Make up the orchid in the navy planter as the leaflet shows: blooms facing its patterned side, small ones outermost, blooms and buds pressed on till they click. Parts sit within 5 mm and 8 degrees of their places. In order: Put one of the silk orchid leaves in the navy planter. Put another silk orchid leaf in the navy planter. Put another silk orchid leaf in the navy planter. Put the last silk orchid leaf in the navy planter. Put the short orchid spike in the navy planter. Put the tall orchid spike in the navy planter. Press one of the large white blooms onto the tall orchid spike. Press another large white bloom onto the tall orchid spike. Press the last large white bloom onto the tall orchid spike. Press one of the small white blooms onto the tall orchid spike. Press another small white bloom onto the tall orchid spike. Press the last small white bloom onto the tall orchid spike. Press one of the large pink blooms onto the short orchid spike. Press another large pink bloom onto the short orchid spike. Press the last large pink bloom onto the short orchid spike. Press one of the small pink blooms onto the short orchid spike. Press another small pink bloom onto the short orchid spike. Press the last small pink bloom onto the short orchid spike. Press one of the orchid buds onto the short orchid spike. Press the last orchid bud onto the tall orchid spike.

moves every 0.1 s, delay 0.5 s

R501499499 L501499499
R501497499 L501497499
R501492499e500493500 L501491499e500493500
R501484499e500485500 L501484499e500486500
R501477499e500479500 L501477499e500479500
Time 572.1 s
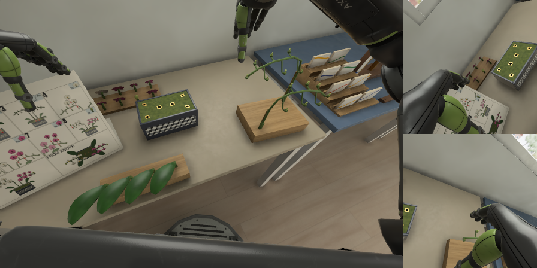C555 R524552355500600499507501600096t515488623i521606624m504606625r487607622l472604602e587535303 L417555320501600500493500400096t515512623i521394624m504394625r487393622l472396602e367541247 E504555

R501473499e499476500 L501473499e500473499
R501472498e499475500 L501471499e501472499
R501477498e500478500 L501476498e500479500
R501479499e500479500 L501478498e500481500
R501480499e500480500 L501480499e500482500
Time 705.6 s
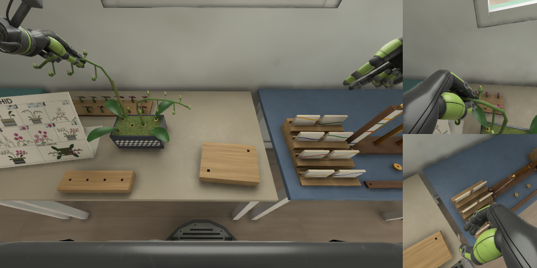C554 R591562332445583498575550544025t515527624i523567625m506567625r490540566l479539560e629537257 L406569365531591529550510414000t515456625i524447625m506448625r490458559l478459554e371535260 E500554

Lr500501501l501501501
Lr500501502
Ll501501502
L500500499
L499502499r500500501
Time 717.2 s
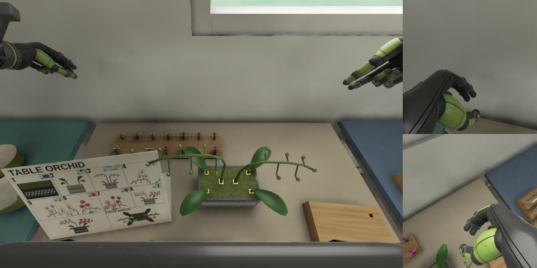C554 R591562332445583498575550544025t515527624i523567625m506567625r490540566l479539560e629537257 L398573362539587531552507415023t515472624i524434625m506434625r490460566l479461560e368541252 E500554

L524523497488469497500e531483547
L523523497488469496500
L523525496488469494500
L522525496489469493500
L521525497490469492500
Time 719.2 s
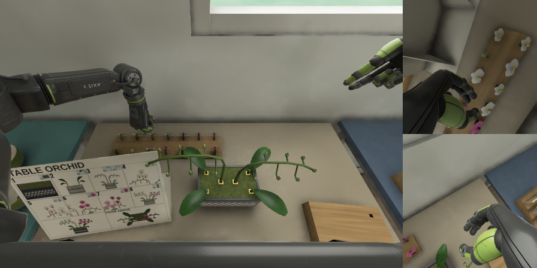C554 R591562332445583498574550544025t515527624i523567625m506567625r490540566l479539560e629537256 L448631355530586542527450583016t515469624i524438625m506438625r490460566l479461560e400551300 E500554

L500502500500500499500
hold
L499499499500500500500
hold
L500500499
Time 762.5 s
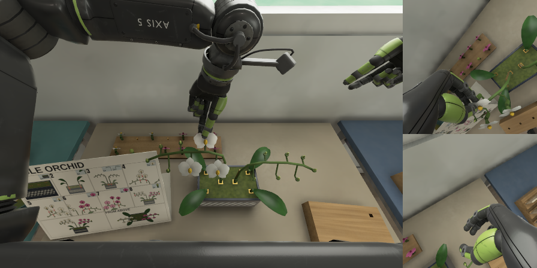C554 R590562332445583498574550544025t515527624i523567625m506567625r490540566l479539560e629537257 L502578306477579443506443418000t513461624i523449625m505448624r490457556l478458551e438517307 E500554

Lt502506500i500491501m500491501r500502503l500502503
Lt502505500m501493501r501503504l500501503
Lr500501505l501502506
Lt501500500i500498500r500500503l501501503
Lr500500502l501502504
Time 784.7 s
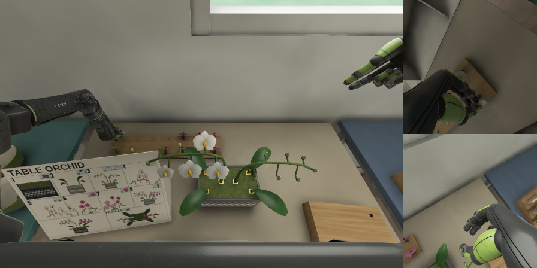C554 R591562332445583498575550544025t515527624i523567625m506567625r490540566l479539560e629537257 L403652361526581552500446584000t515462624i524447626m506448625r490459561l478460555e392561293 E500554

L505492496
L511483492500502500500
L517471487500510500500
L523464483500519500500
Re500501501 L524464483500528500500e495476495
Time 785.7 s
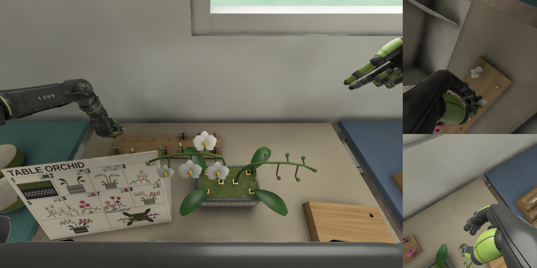C554 R591562332445583498574550544025t515527624i523567625m506567625r490540566l479539560e629537257 L411637355535581546516446583000t515462624i524447626m507448626r490459561l478460555e386551289 E500554

L524471485500534501500
L525472485500534500500e507483504
L526472486500535500500e508484505
L526472485500535500500e509486506
L526473485500534500500
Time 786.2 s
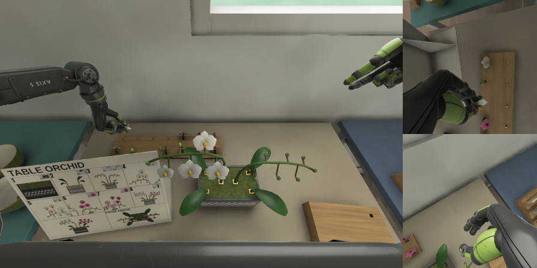C554 R591562332445583498575550544025t515527624i523567625m506567625r490540566l479539560e629537257 L424621346554582516563447556000t515462624i524447626m507448626r490459561l478460555e386542288 E500554

L526474485500534500500
L527474484500534500500
L528474483501534500500
L528474483501535500500e514484506
L528475483501535500500e515483506
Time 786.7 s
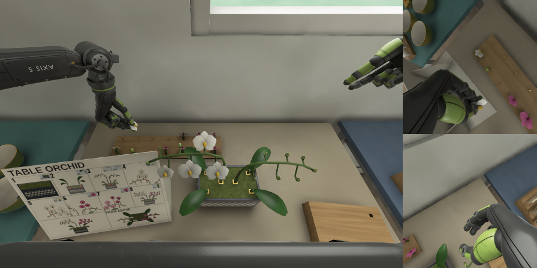C554 R591562332445583498574550544025t515527624i523567625m506567625r490540566l479539560e629538257 L438607337552583481585448507000t515462624i524447626m507448626r490459561l478460555e389534289 E500554

L529475482501534500500
L529475481500534500500
L530476481500534500500
L530476481500534499500
L530477480500534499500
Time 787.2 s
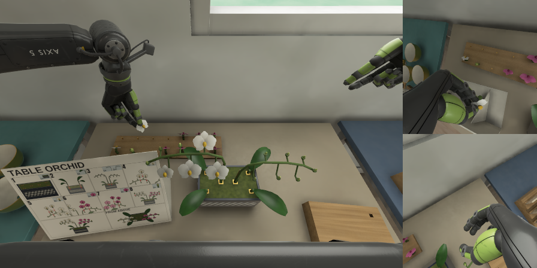C554 R591562332445583498575550544025t515527624i523567625m506567625r490540566l479539560e629537257 L452593328529584454572449453000t515462624i524447626m507448626r490459561l478460555e394527292 E500554

L531478478500533499500e521485505
L535478475501528499500
L537480473501521499500
L529491478500512499500
L518502486
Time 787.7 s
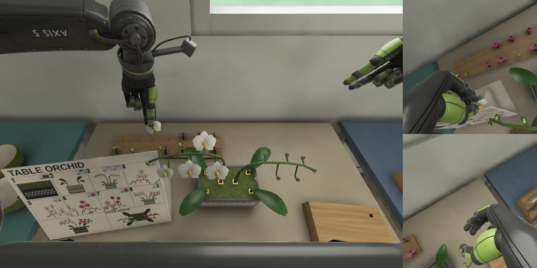C554 R591562332445583498574550544025t515527624i523567625m506567625r490540566l479539560e629538257 L467581318496584447530450419000t515462624i524447626m507448626r490459561l478460555e403519296 E500554

L507505494
hold
hold
hold
hold
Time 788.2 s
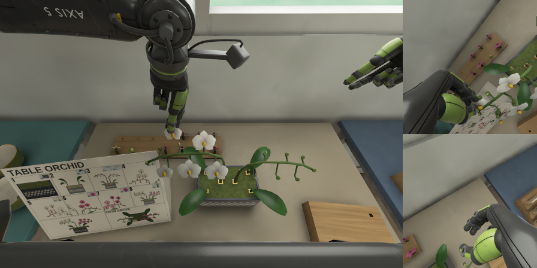C554 R591562332445583498574550544025t515527624i523567625m506567625r490540566l479539560e628537257 L483573307476585453496451413000t515462624i524447626m507448626r490459561l478460555e416512299 E500554

hold
L500502498500499499500
L500505497
L499505497501499499500
L498504498
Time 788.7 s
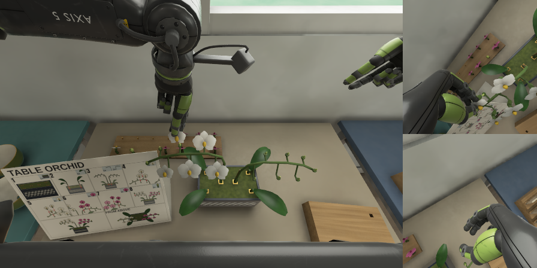C554 R590562332445583498574550544025t515527624i523567625m506567625r490540566l479539560e629537257 L485574306477585452496450413000t515462625i524447626m507448626r490459561l478460555e418512300 E500554

L497504498
L498505499
L499506499
L499506499
L499504499
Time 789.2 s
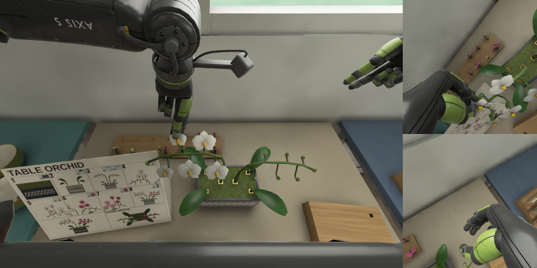C554 R590562332445583498574550544025t515527624i523567625m506567625r490540566l479539560e629537257 L485576305479585452497451413000t515462625i524447626m507448626r490459561l478460555e418513300 E500554

hold
hold
hold
hold
hold
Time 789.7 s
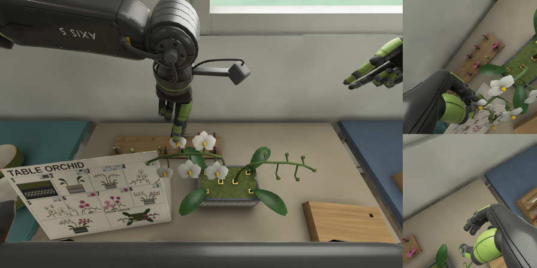C554 R591562332445583498574550544025t515527624i523567625m506567625r490540566l479539560e629537257 L485579305479586453497451413000t515462625i524447626m507448626r490459561l478460555e417515301 E500554

L498499498
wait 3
L499501499t500490496i499504498m499505497
L499503499t501482493i498508497m499509495r500499499
L499505499t502477490i497510496m499511494r500499498l500499498
L499507498r500499497l501499498
L499509498l501499498
L499511498m498508496r500499497l500499498e503502502
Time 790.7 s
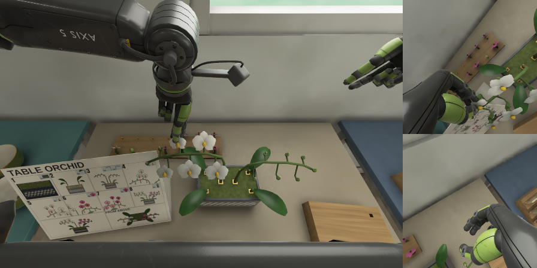C554 R591562332445583498574550544025t515527624i523567625m506567625r490540566l479539560e629537257 L485579305479586453497451413000t515462625i524447626m507448626r490459561l478460555e417515301 E500554

L499512498t504476490i498510495m498508495
L498513496
L498512496
L498510496
L499506497
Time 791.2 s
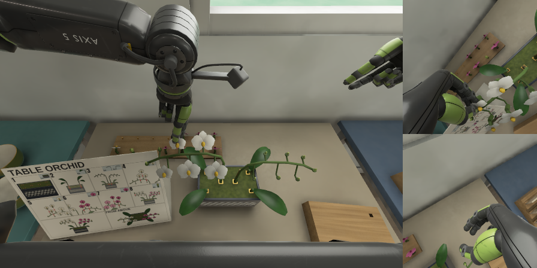C554 R591562332445583498574550544025t515527624i523567625m506567625r490540566l479539560e629537257 L485581306479586453497452412000t514463624i523449625m507451624r490458558l479459553e417516302 E500554

L500501497
L500497497
L500494497500500501500
L501492499t504477491m498509495r500499499l500500499
L502492500499500501500
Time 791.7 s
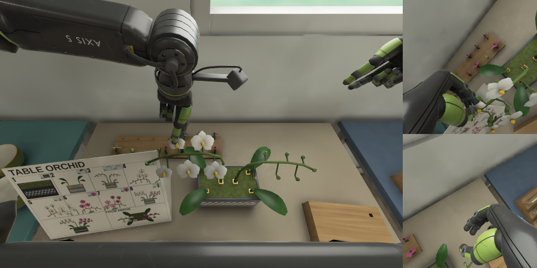C554 R591562332445583498575550544025t515527624i523567625m506567625r490540566l479539560e629537258 L485582306479586453497451413000t511465624i523453623m506453623r490458557l478458551e418516302 E500554

L501494500499500501500t503479492i496511495m499511494
L500497499
hold
hold
L499502499
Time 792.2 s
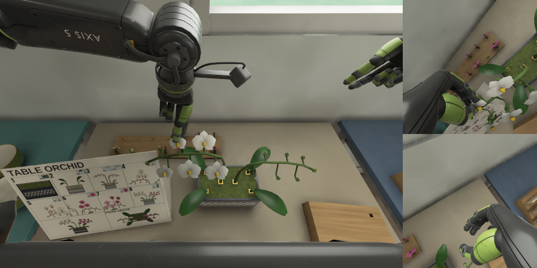C554 R591562332445583498574550544025t515527624i523567625m506567625r490540566l479539560e629537257 L485580305478585452498451413000t513462624i524449625m506449625r490457556l478458551e418514301 E500554

L499504499
L499505499t502480492i498512495
L499504499t501485494i498509496m500508495
Lt500495499i499503499m500503499
Lt500501500i500498500m500498500
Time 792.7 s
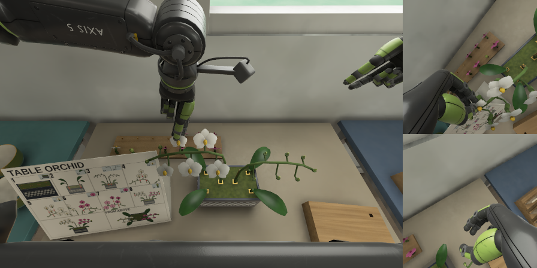C554 R590562332445583498574550544025t515527624i523567625m506567625r490540566l479539560e629537257 L486578306477585452498450413000t513462624i523449625m505450625r490457556l478458551e419514301 E500554

Lt501502500i500496500m500496500
Lt501504499i500494500m500494500
Lt502506500i500490501m500489501r500502504l501502504
Lt502505500m500491501r500501503l500501503
Lt501502500r500502507l501502506
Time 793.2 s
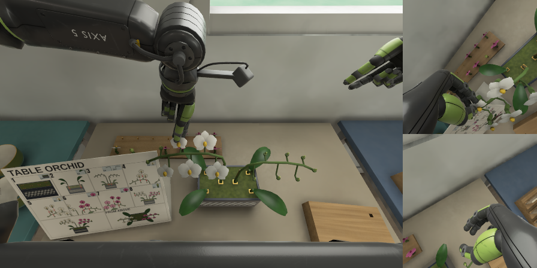C554 R591562332445583498574550544025t515527624i523567625m506567625r490540566l479539560e629537257 L486580306477585452498450413000t512463624i523450624m506450624r490457556l478458551e420515302 E500554

L498498499t501499500r500501504
L500493503r500500504l501500502
L501486507r500500502l500500502
L494482511r500500502
L484483514501497500500r500500502
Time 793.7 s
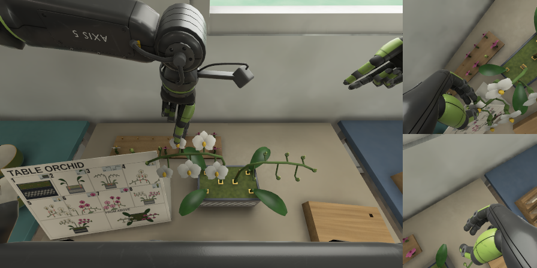C554 R591562332445583498574550544025t515527624i523567625m506567625r490540566l479539560e629537257 L486581306477584452498450413015t514469624i523440625m506439625r490458558l478460553e420515302 E500554

L469493515500487500500r500500502l501500501e476500490
L457506514499477500500r500501501l501500501e468505488
L455513512499470500500r500501501
L460516510500467501500l500500501
L464517508500467501500
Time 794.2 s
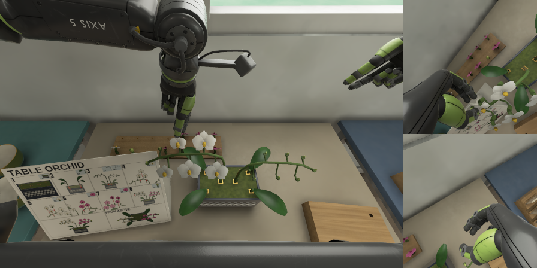C554 R590562332445583498574550544025t515527624i523567625m506567625r490540566l479539560e629537257 L485576309477584452498450413016t515469624i523438626m506438625r490459564l478461558e419514301 E500554

L465518507500466501500
L465519506499466500500e477511487
L465520506499466500500
L466521506500467500500
L467522505500467500500
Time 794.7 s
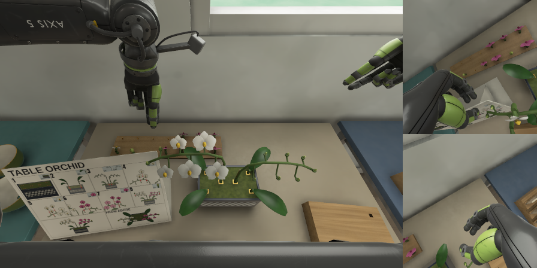C554 R590562332445583498575550544025t515527624i523567625m506567625r490540566l479539560e629538257 L467579316499584446534449421016t515469624i523438626m506438625r490460566l479461559e404517295 E500554

L468522504499466500500
L468523504499466500500
L469524504500466500500e484512485
L470524504500466500500
L471523504500467500500
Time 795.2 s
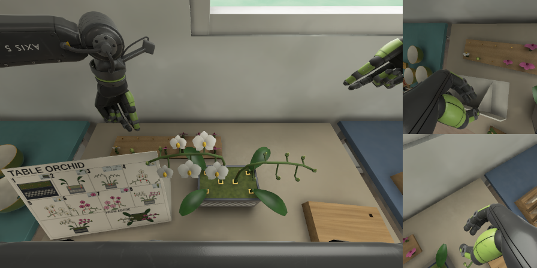C554 R591562332445583498574550544025t515527624i523567625m506567625r490540566l479539560e629538257 L450590321532583455574448457016t515469624i523438626m506438625r490460566l479461560e391524288 E500554

L472525503500467500500
L473526503500466500500
L473526503500466499500
L474526503501466499500
L475526503501466500500
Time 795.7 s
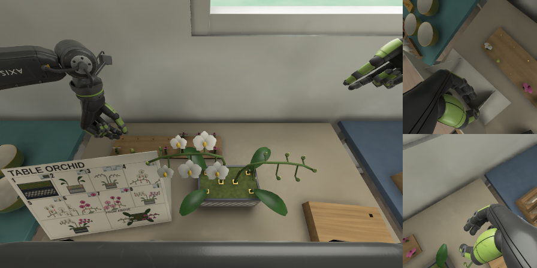C554 R591562332445583498574550544025t515527624i523567625m506567625r490540566l479539560e629538257 L435603325553582482584447510016t515469624i523438626m506438625r490460566l479461560e381532280 E500554

L477527503500466500500
L478528503500466499500
L478529503501467499500
L478531504501468500500
L478536506500472500500
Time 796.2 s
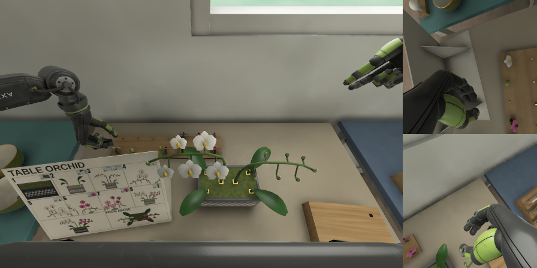C554 R591562332445583498574550544025t515527624i523567625m506567625r490540566l479539560e629538257 L420617328555582517562446558016t515469624i523438626m506438625r490460566l479461560e375540272 E500554

Re500500500 L479539508500479500500e503519506
L485532508501489500500
L493522506
L498510503
hold
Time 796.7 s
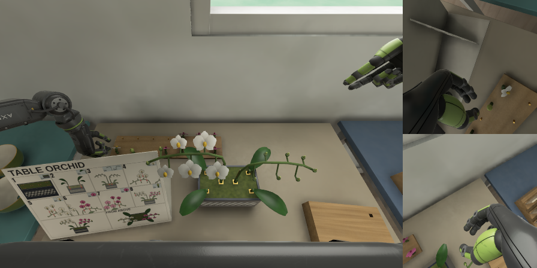C554 R591562332445583498575550544025t515527624i523567625m506567625r490540566l479539560e629538257 L407633332536581547516446582016t515469624i523438626m506438625r490460566l479461560e372547268 E500554

hold
hold
hold
hold
L501499500
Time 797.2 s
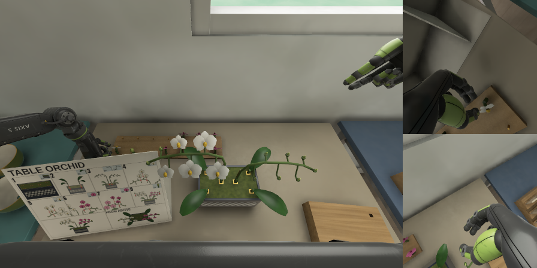C554 R591562332445583498575550544025t515527624i523567625m506567625r490540566l479539560e629537257 L400648336526581553499445584016t515469624i523438626m506438625r490460566l479461560e374554271 E500554

L502499500
hold
hold
hold
L501503503499500500500
L501508508499501500500
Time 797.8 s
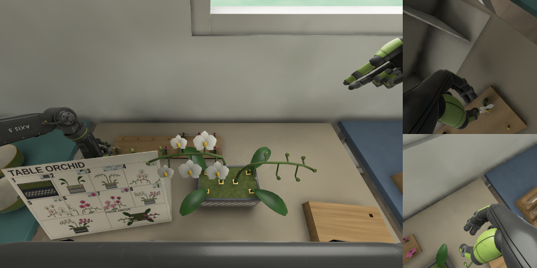C554 R591562332445583498575550544025t515527624i523567625m506567625r490540566l479539560e629537257 L401648336526581553500445584016t515469624i523438626m506438625r490460566l479461560e374554271 E500554

L503512510
L504513509
L504511507
L503509506500500500500
hold
hold
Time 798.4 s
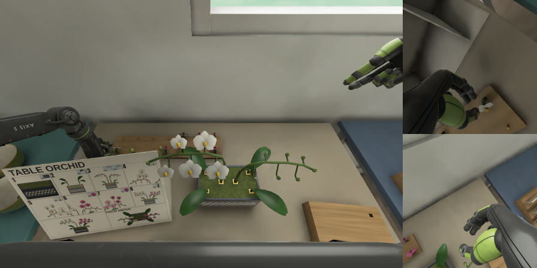C554 R591562332445583498575550544025t515527624i523567625m506567625r490540566l479539560e629538257 L401649337526581552500446584016t515469624i523438626m506438625r490460566l479461560e376555274 E500554

hold
L500499499t500495500i500505500m500505500
hold
Li500506500m500505500
Lt500496500i500506500m500505500
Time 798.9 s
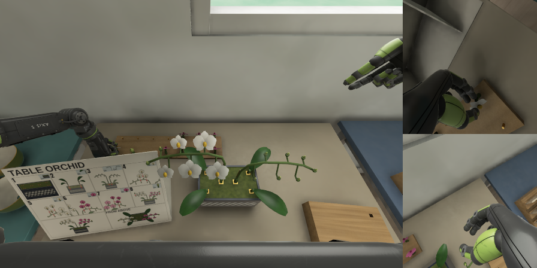C554 R591562332445583498575550544025t515527624i523567625m506567625r490540566l479539560e629537257 L403656342527581552500446584016t515469624i523438626m506438625r490460566l479461560e379558279 E500554

Lt500496500i500506500m500505500
Lt500496500i500506499m500505500
Lt500498499i500503498m500501499
Lt500496498i499504498m500501499r500500498l500500498
Lr500500497
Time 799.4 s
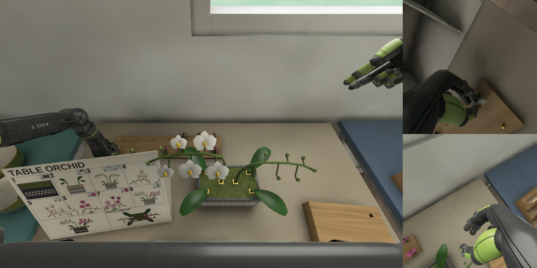C554 R591562332445583498575550544025t515527624i523567625m506567625r490540566l479539560e629538257 L403655342527581552500446584007t515464624i523443626m506442625r490460566l479461560e379558279 E500554

Lt501496499l501500497
L500496499r500500497
L500491499r500499498l500499498
L500487500
L500486500
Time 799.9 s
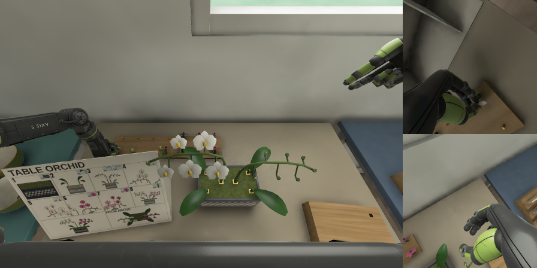C554 R591562332445583498575550544025t515527624i523567625m506567625r490540566l479539560e629537257 L403655342527581552500446584002t515463624i524446626m506446625r490460566l479461559e379558279 E500554

L500489499t501496499r500499499
Lm500502499
hold
hold
hold
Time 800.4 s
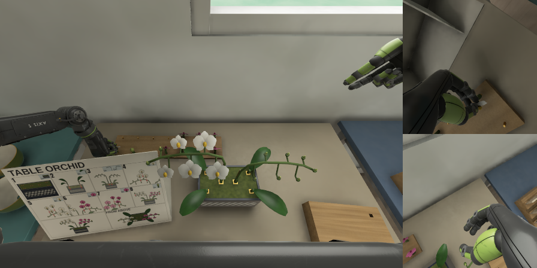C554 R591562332445583498575550544025t515527624i523567625m506567625r490540566l479539560e629537257 L403653342527581552500446584001t515462624i524446626m506446625r490459562l478460556e379557278 E500554

L503491497
L507481495500502500500
L512470493500511500500
L517463491499520500500
L517463491499527501500
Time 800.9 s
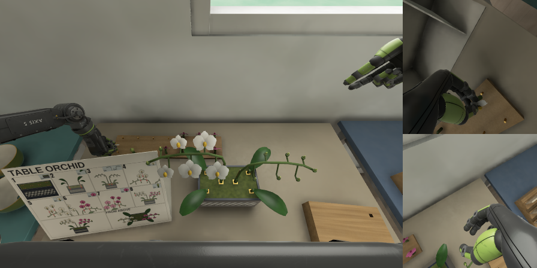C554 R591562332445583498575550544025t515527624i523567625m506567625r490540566l479539560e629538257 L403650342527581552500446584000t515462624i524447625m506446625r490458561l478460555e378556278 E500554

L516467492500532500500e502485502
L516470492500534500500
L517471492499534501500
L517471493499534501500
L517472493499534500500
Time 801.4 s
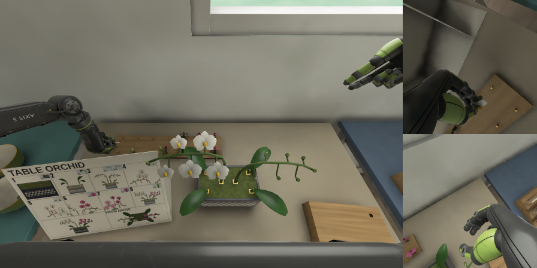C554 R591562332445583498575550544025t515527624i523567625m506567625r490540566l479539560e629537257 L408639339534582547513447584000t515462624i524447625m506446625r490458561l478460555e376551275 E500554

L518472492500533500500
L520472491500533501500
L520472491500534501500
L521473491500534501500e508486509
L522474491500534500500e509484509
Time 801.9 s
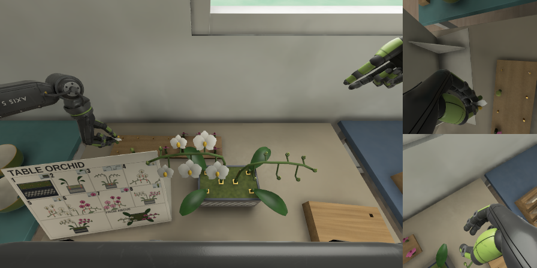C554 R591562332445583498575550544025t515527624i523567625m506567625r490540566l479539560e629537257 L418622334553583518560448561000t515462624i524447625m506446625r490458561l478460555e377544276 E500554

L522474491500534500500
L522474490500533501500
L523474489500533501500
L524475489500533500500
L525476489501534500500
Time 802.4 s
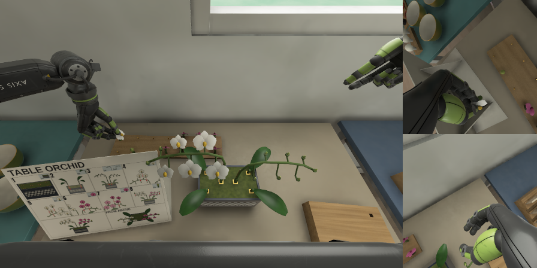C554 R591562332445583498575550544025t515527624i523567625m506567625r490540566l479539560e629537257 L428608328552584483585449514000t515462624i524447625m506446625r490458561l478460555e380538279 E500554

L525477488501534500500e513485509
L525477487500533500500e513484508
L526477486500533500500e514486509
L527478485501534500500e515487509
L528480485501534499500e516487509
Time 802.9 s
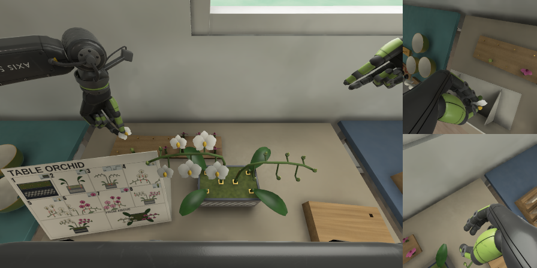C554 R591562332445583498575550544025t515527624i523567625m506567625r490540566l479539560e629537257 L438596323534584458580451466000t515462624i524447625m506446625r490458561l478460555e385531284 E500554

L529481484500532499500
L534483480500528499500
L537488478500522500500
L529499482500513500500
L517508490
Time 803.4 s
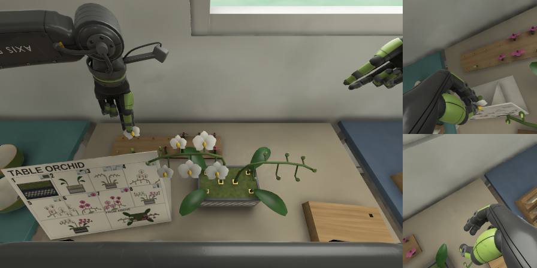C554 R591562332445583498574550544025t515527624i523567625m506567625r490540566l479539560e629537257 L453583315499585447540452422000t515462624i524447625m506446625r490458561l478460555e392524289 E500554

L505508495
L499503498500499499500
hold
hold
L500500499501499499500
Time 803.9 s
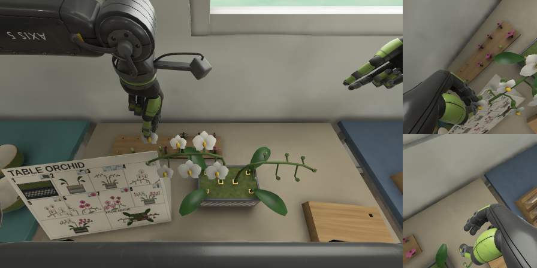C554 R591562332445583498574550544025t515527624i523567625m506567625r490540566l479539560e629538257 L469577306476585454501452412000t515462624i524447625m506446625r490458561l478460555e404518296 E500554

L500502499502498499500
L500503499502498498500
L499503500502498498500
L498503500
L497503499
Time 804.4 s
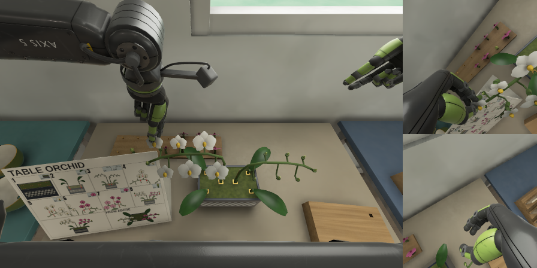C554 R591562332445583498574550544025t515527624i523567625m506567625r490540566l479539560e629537257 L471579305477585453501452412000t515462624i524447625m506446625r490458561l478460555e406519297 E500554

L497504498
L498505499
L499506499e501500500
L499506499
L499504499
